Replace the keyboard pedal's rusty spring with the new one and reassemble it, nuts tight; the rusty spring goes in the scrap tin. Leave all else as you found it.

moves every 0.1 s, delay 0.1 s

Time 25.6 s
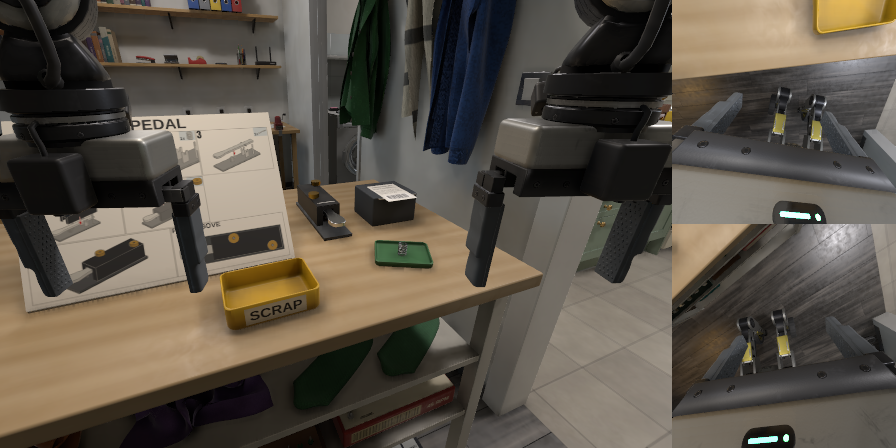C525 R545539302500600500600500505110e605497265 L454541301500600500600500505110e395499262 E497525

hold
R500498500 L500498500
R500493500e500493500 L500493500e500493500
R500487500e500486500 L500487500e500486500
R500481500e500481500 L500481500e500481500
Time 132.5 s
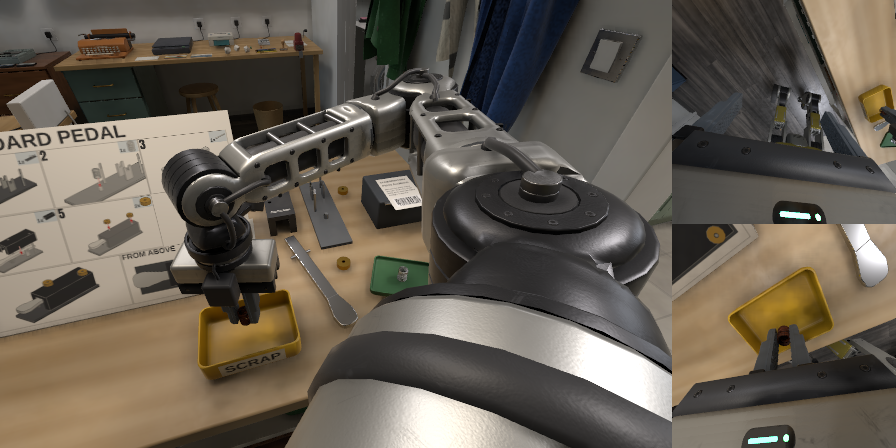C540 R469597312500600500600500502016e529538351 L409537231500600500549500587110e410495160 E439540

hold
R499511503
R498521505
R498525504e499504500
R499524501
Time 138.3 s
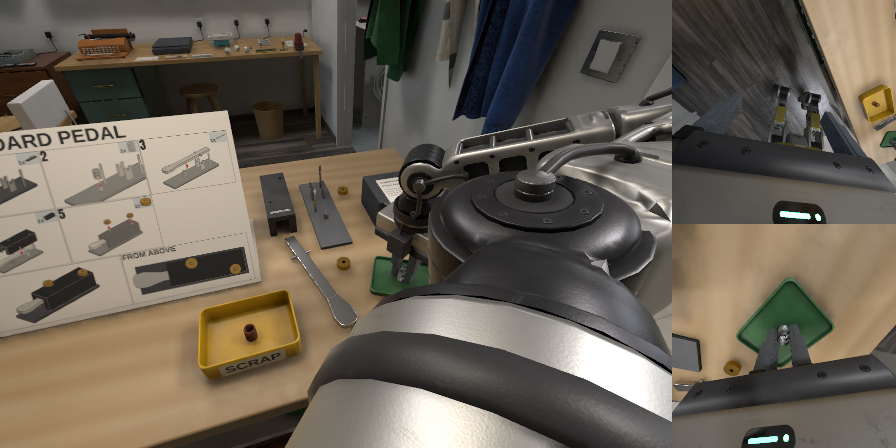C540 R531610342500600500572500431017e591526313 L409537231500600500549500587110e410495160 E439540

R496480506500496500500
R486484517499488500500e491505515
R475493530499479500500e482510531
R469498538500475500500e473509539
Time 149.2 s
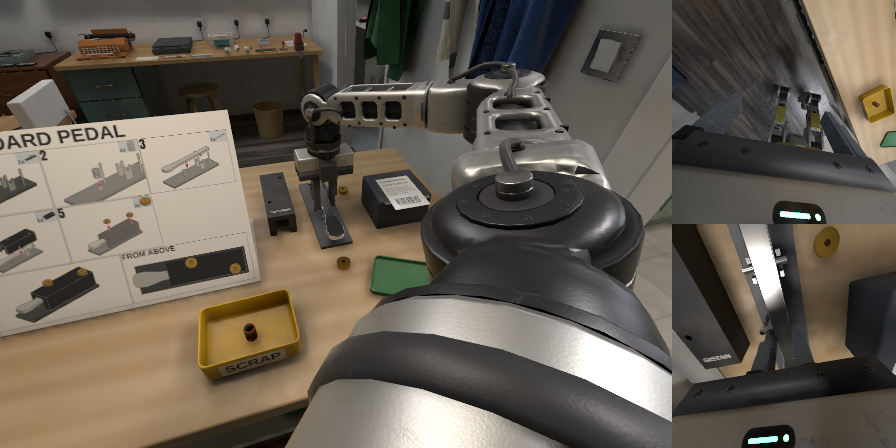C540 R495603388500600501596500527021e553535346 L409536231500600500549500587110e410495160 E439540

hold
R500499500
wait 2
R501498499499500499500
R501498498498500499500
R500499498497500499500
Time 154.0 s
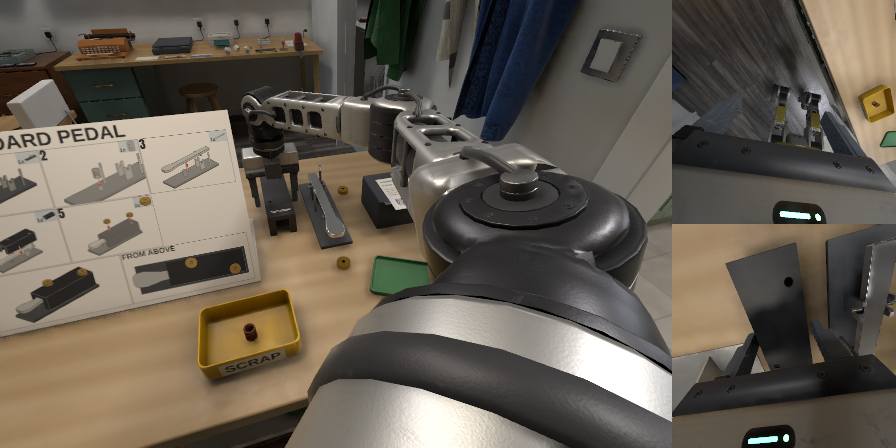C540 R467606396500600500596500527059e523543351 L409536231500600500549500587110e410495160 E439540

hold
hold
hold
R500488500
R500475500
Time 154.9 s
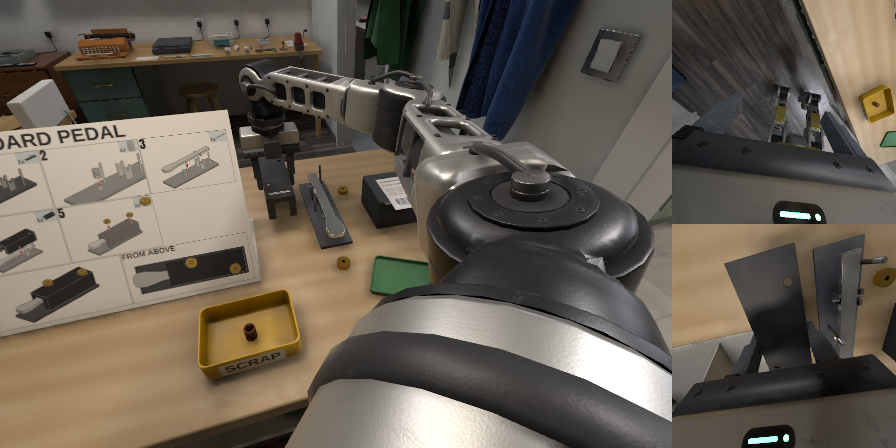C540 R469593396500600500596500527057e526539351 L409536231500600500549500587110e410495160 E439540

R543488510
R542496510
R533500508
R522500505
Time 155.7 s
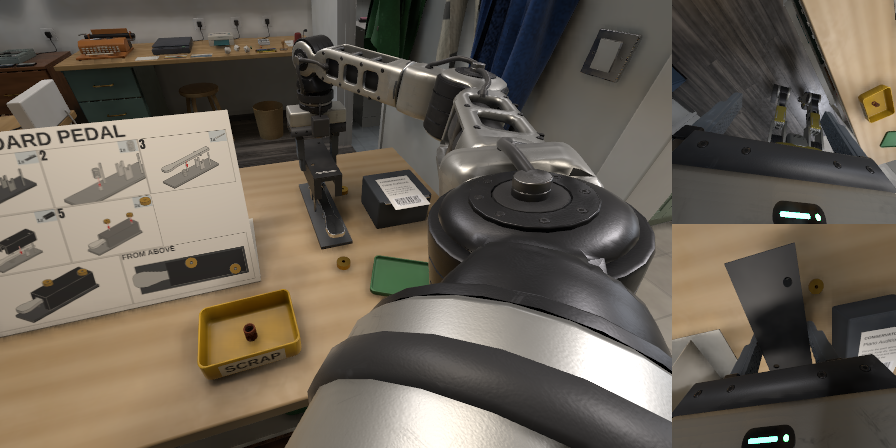C540 R491586401500600500596500527057e542536350 L409536231500600500549500587110e410495160 E439540

hold
R500509500
R500518500
R500523500
R500523500
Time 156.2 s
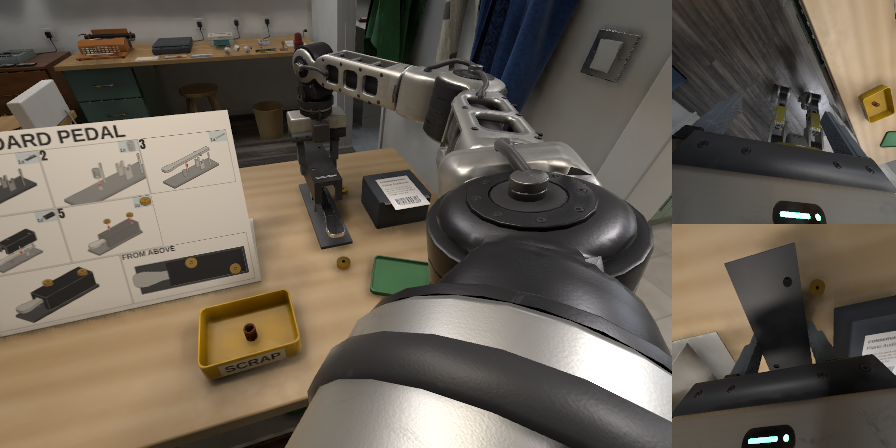C540 R491590401500600500596500527057e542536350 L409536231500600500549500587110e410495160 E439540

R500520500
R500515500
R500508500
hold
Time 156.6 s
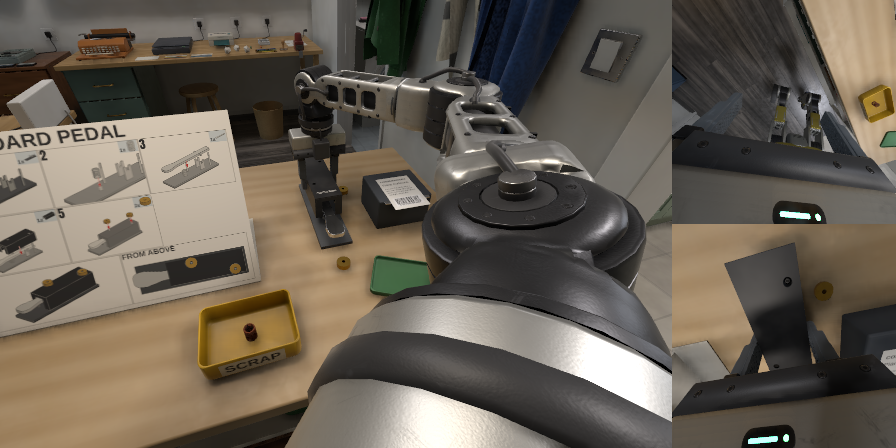C540 R491599401500600500596500527057e542538350 L409536231500600500549500587110e410495160 E439540

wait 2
R500501500
R500503500
R500505500
R500505500
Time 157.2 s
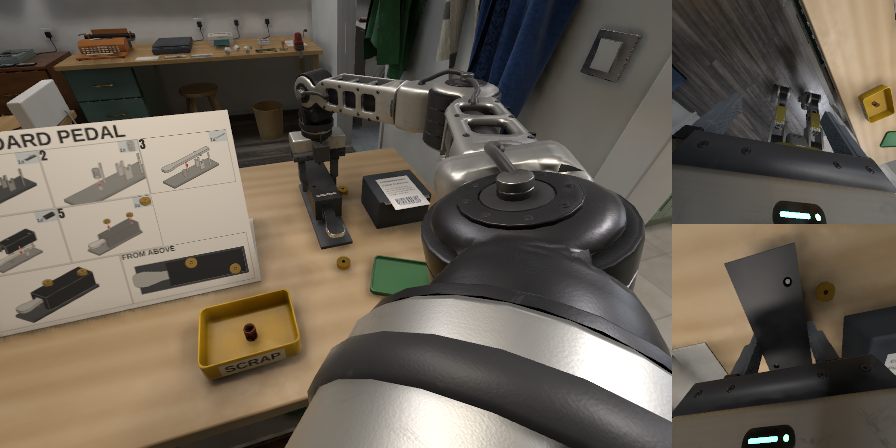C540 R491600401500600500596500527057e542539350 L409536231500600500549500587110e410495160 E439540

R500504500
R500504500
R500504500
R500504500
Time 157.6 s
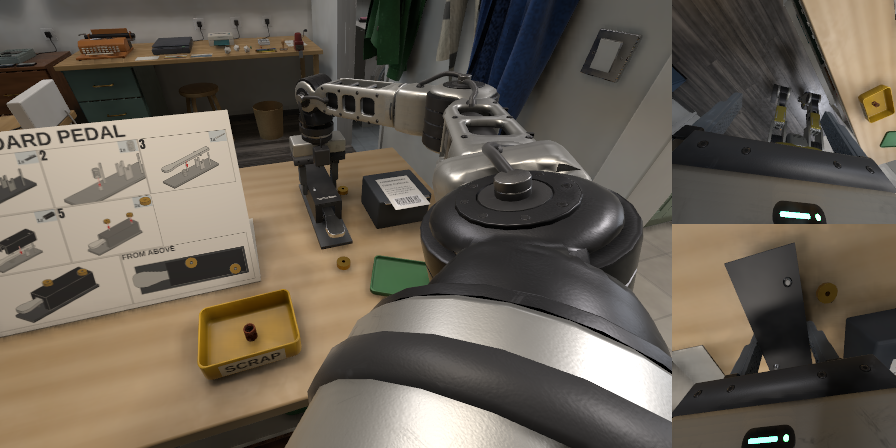C540 R491602401500600500596500527057e541539350 L409536231500600500549500587110e410495160 E439540

R500504500
R500504500
R500503499
hold
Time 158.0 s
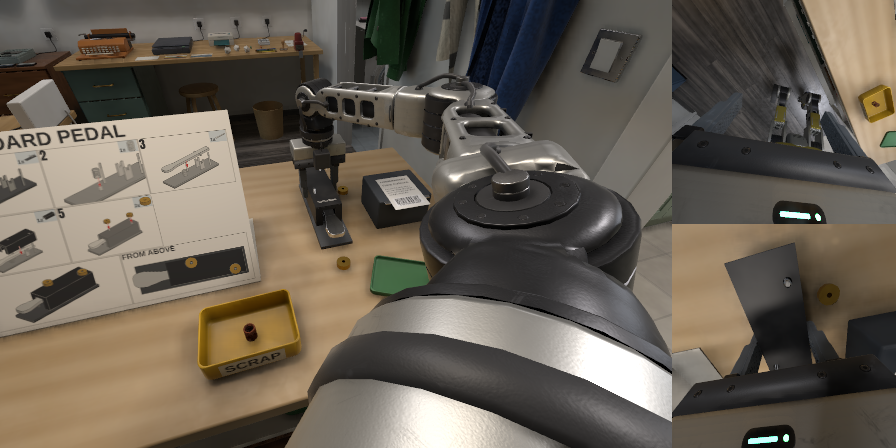C540 R491604401500600500596500527058e541540350 L409536231500600500549500587110e410495160 E439540

hold
R500500500
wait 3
R500500500500500500514
hold
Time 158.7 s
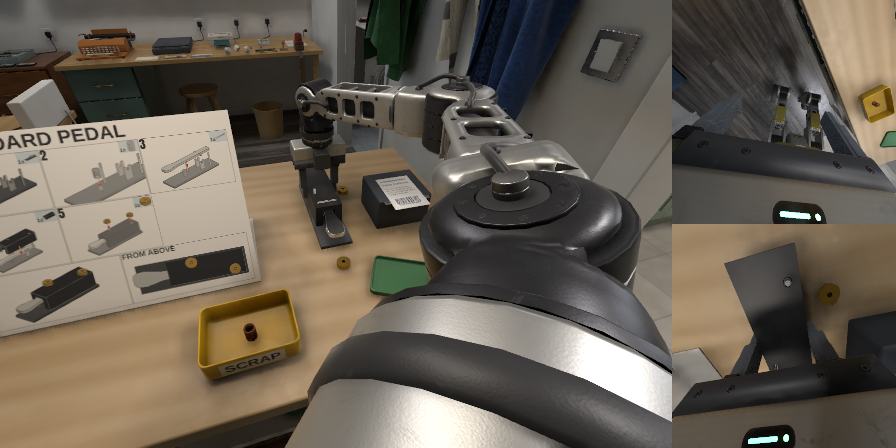C540 R491604401500600500596500527057e541540350 L409536231500600500549500587110e410495160 E439540

hold
hold
hold
R500491500
R500480500
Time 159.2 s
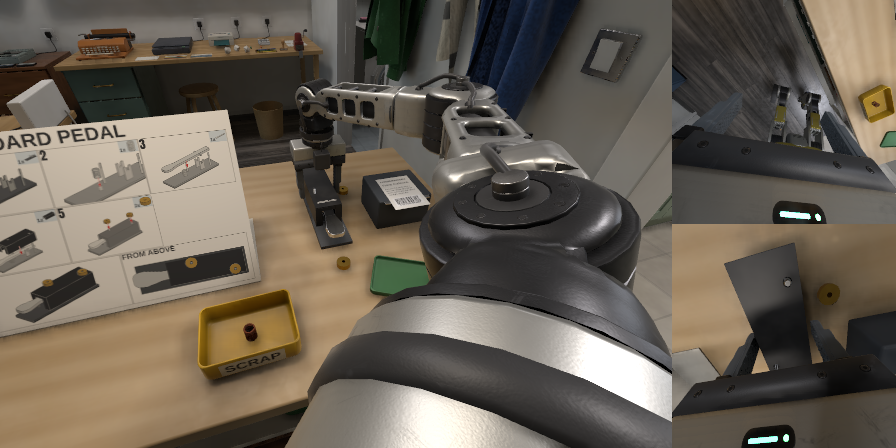C540 R491604401500600500596500527071e541540350 L409536231500600500549500587110e410495160 E439540

R501468501500501500500
R504461504500503500500
R514465512500510500500
R526477522499517500500
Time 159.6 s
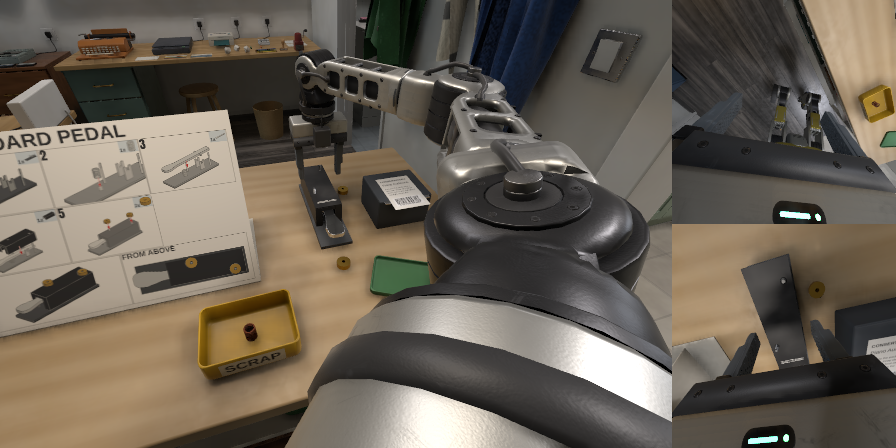C540 R493590403500600501597500524071e542537350 L409536231500600500549500587110e410495160 E439540

R530497526499520500500
R528516524500519499466
R518530516501513499500
R508536507
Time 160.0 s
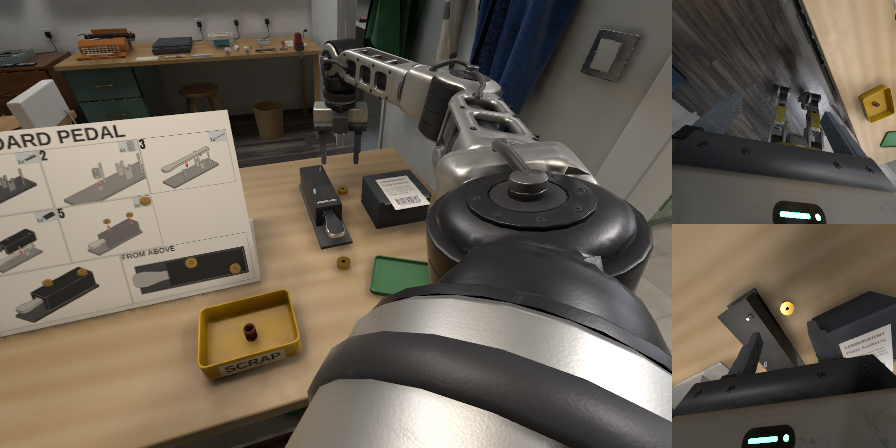C540 R505593413500600500600500495037e540537350 L409536231500600500549500587110e410495160 E439540

R502533501500501500500
R501525500
R500514500
hold
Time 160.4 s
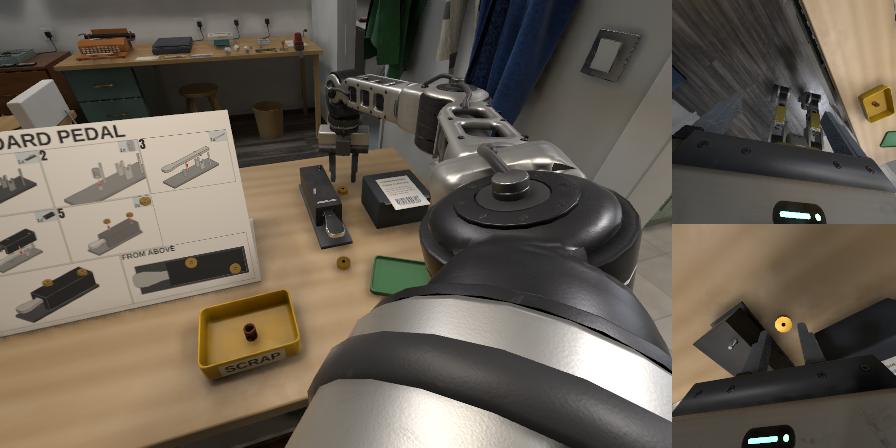C540 R506603413500600500600500494037e539540350 L409536231500600500549500587110e410495160 E439540

hold
hold
hold
R499508500
R499517501
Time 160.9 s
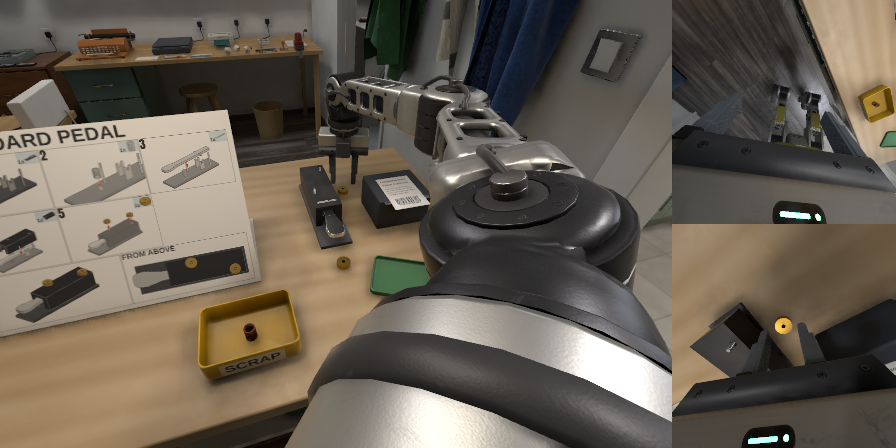C540 R506604413500600500600500494037e539540350 L409536231500600500549500587110e410495160 E439540

R499520501
R500516500
R501509499
R501503500
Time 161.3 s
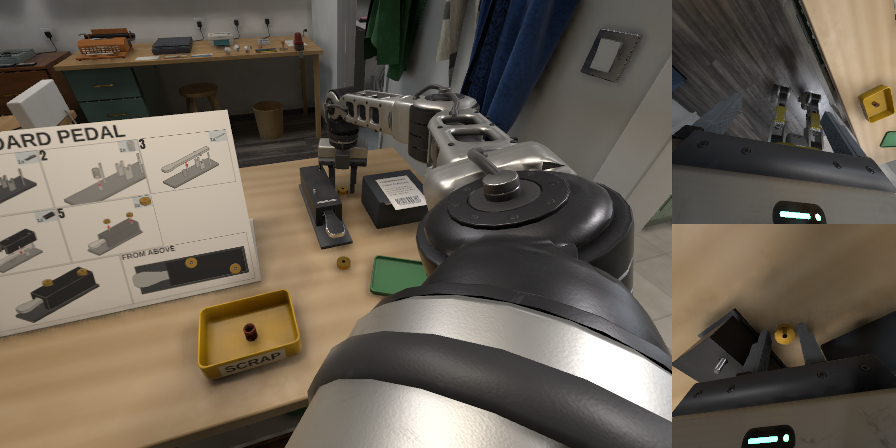C540 R505611413500600500600500494037e537543350 L409536231500600500549500587110e410495160 E439540

hold
hold
R500500500500500500476
hold
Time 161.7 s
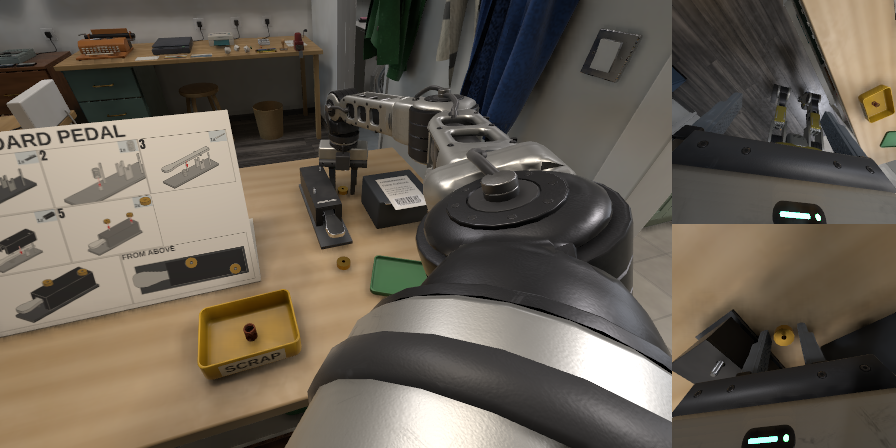C540 R506612414500600500600500494032e537543350 L409536231500600500549500587110e410495160 E439540

hold
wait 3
R500490500
R500479500
R500468500
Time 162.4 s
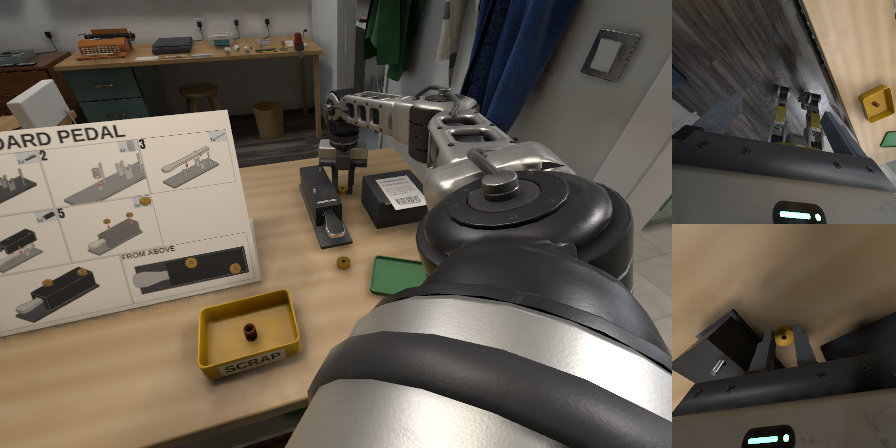C540 R506610414500600500600500494025e537543350 L409536231500600500549500587110e410495160 E439540

R499462500
R494459501500498500500
R488462503500495500500
R477472507500491500500
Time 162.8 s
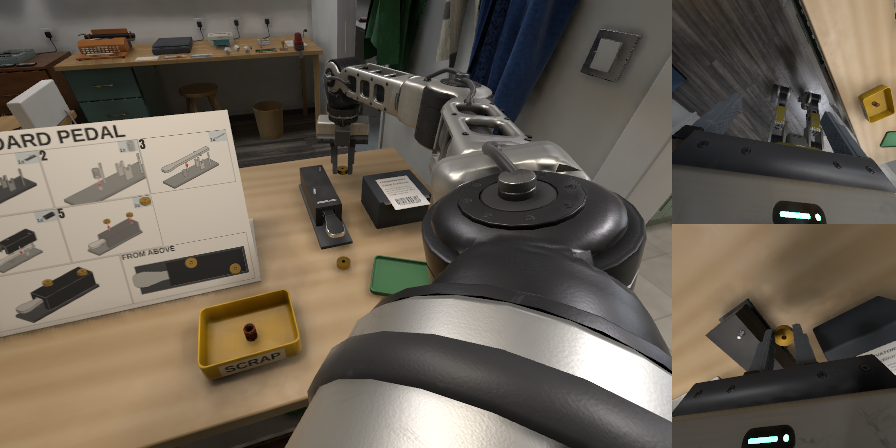C540 R505595414500600500600500495025e539538350 L409536231500600500549500587110e410495160 E439540

R469484509500489500500
R471493507500490500500
R480498505501492499500
R491499503
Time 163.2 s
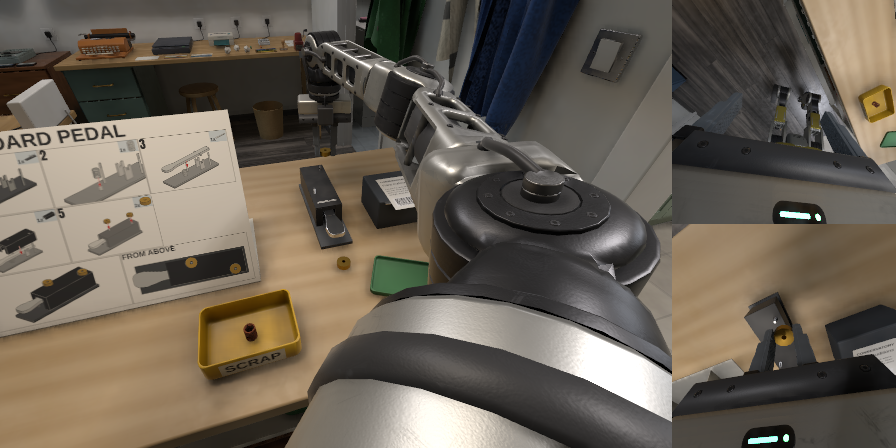C540 R493586417500600500599500510025e522535352 L409536231500600500549500587110e410495160 E439540

R497500502500499500500
hold
R500500500
hold
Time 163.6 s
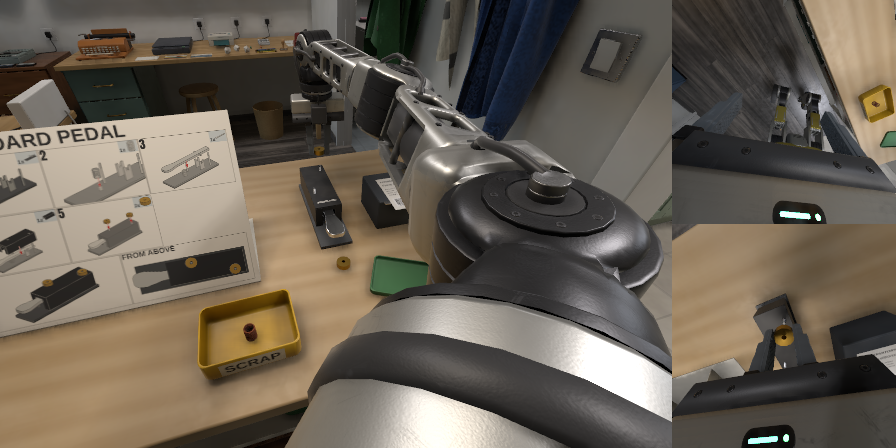C540 R491586418500600500599500513025e520535351 L409536231500600500549500587110e410495160 E439540

hold
hold
R500507500
R500514500
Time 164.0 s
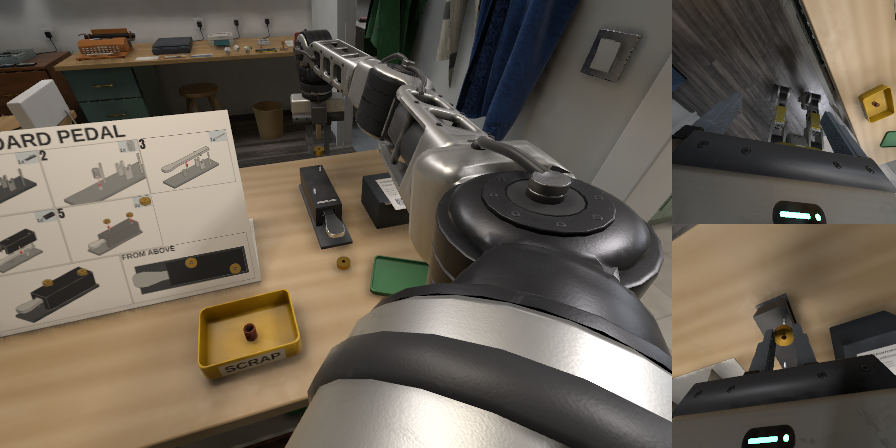C540 R491586418500600500599500513025e520535351 L409536231500600500549500587110e410495160 E439540

R500516500
R500512500
R500507500
R500502500
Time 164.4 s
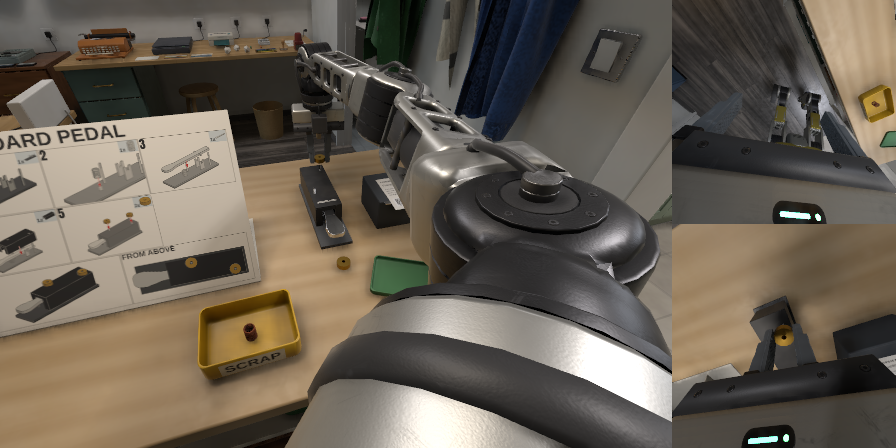C540 R491592418500600500599500513025e520537351 L409536231500600500549500587110e410495160 E439540

hold
hold
R500501500
R500503500
R500505500
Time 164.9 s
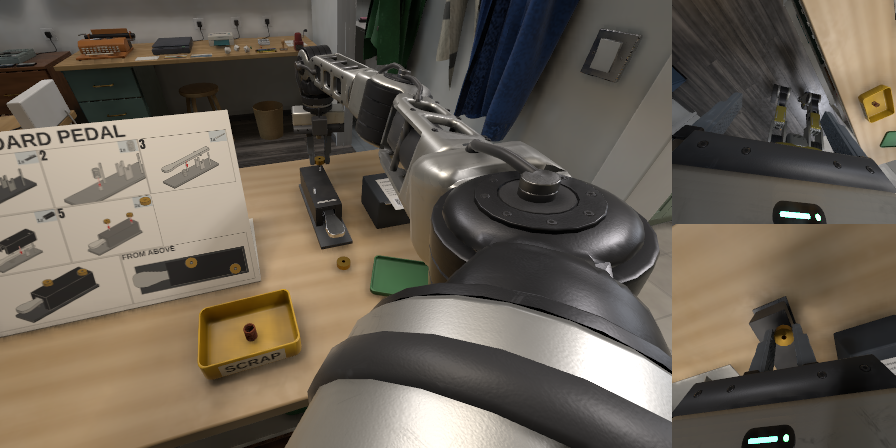C540 R491593418500600500599500513025e520538351 L409536231500600500549500587110e410495160 E439540

R500505500
R500505500
R500505500
R500504500
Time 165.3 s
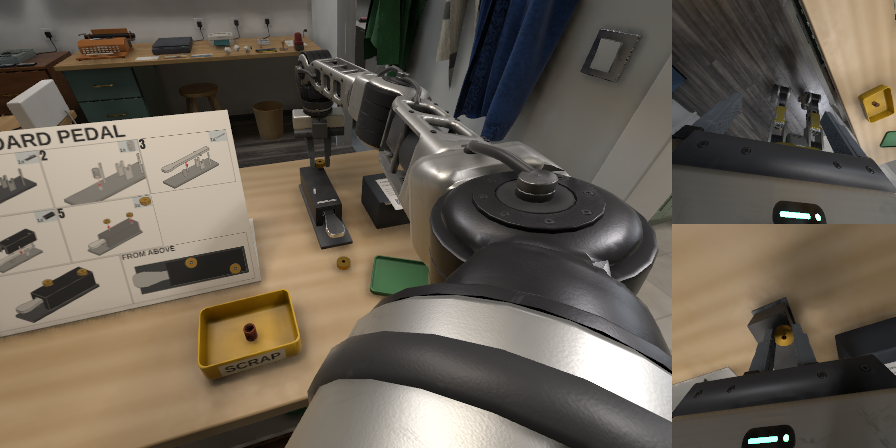C540 R491595418500600500599500513025e519539351 L409536231500600500549500587110e410495160 E439540

R500502500
hold
hold
R500501500500522500500
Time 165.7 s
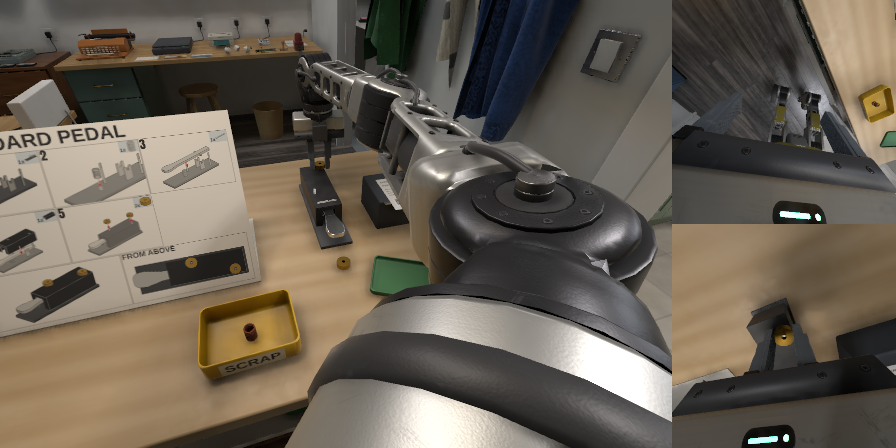C540 R491597419500600500599500513025e519540353 L409537232500600500548500588110e411495161 E439540

R500501500500545500500
R500501500500554500500
R500501500500555500500
R500501500500555500500
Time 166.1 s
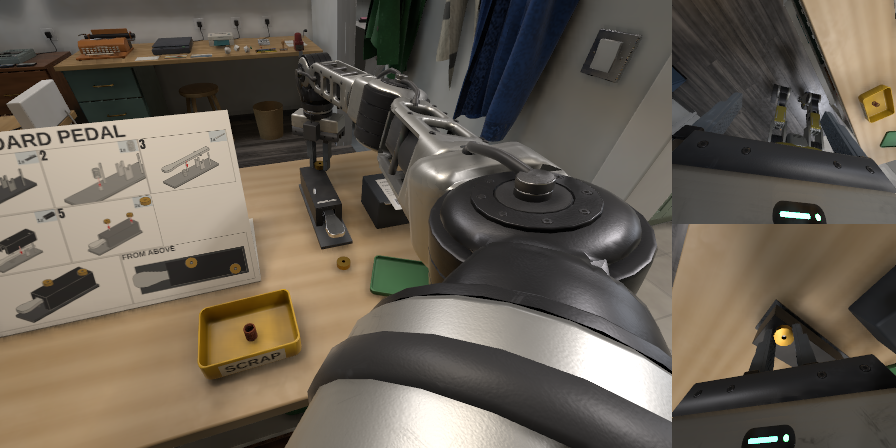C540 R491597419500600500588500453025e519540353 L409537232500600500548500588110e411495161 E439540

R500501500500555500500
R500501500500555500500
R500501500500555500500
R500501500500555500500
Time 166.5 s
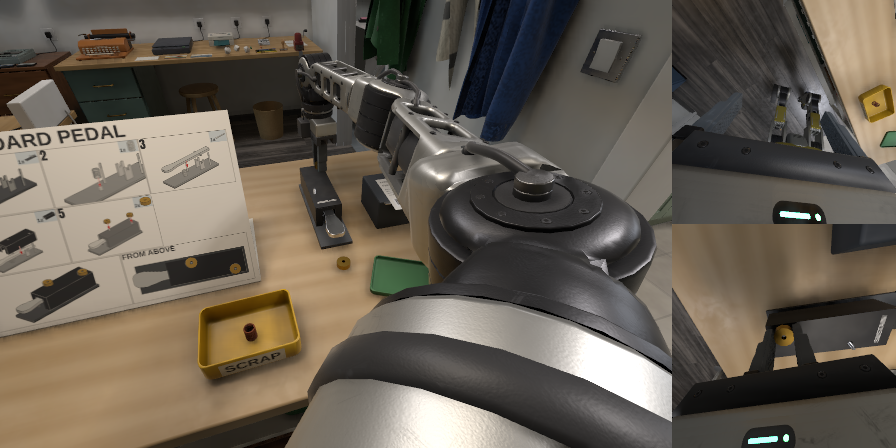C540 R491597419500600500526500403025e519540353 L409537232500600500548500588110e411495161 E439540

R500501500500555500500
R500501500500555500500
R500501500500555500500
R500501500500555500500
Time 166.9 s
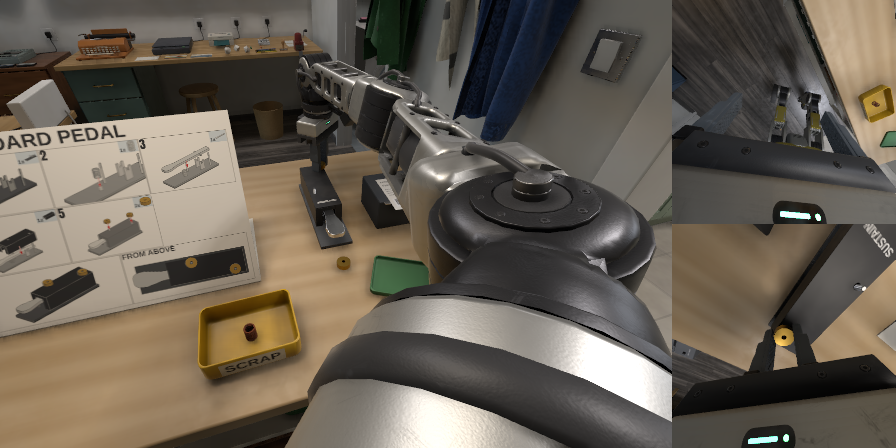C540 R491597419500600500448500415025e519540353 L409537232500600500548500588110e411495161 E439540

R500501500500555500500
R500501500500555500500
R500501500500555500500
R500501500500555500500
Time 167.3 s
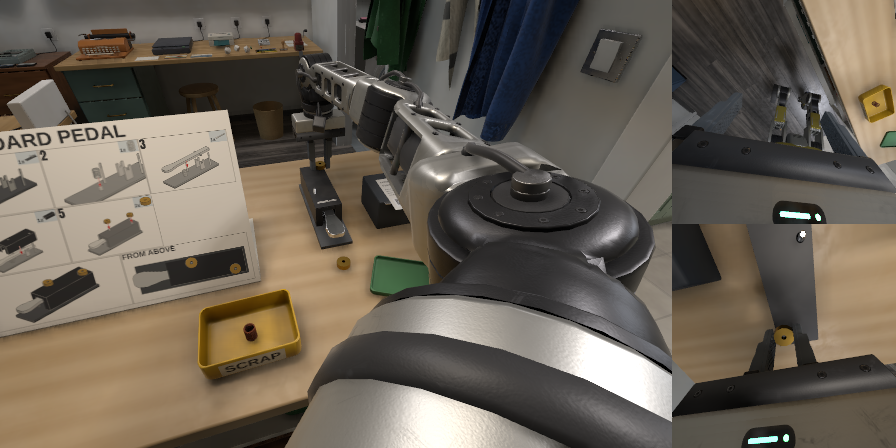C540 R491597419500600500402500480025e520541353 L409537232500600500548500588110e411495161 E439540

R500501500500555500500
R500501500500555500500
R500501500500555500500
R500501500499555500500
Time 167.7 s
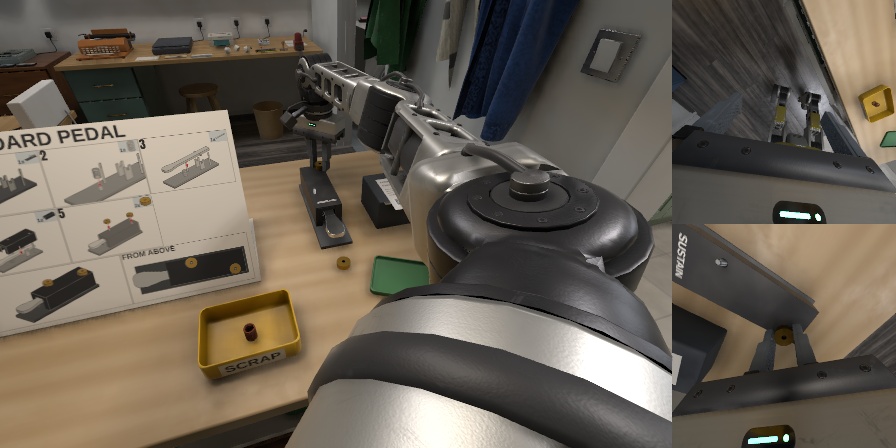C540 R491597419500600501418500557025e520541353 L409537232500600500548500588110e411495161 E439540

R500501500499555500500
R500501500500555500500
R500501500500555500500
R500501500500555500500
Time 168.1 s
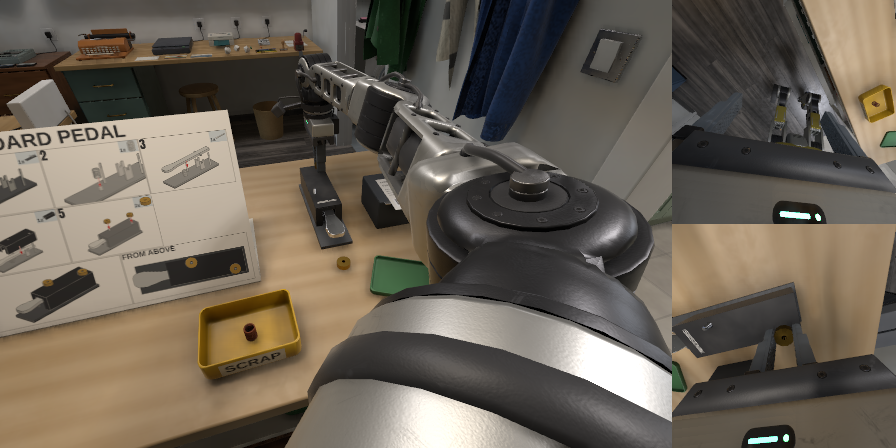C540 R491597419500600500485500599024e519541353 L409537232500600500548500588110e411495161 E439540

R500501500500555500500
R500501500500555500500
R500501500500551500511
R500501500500532500500
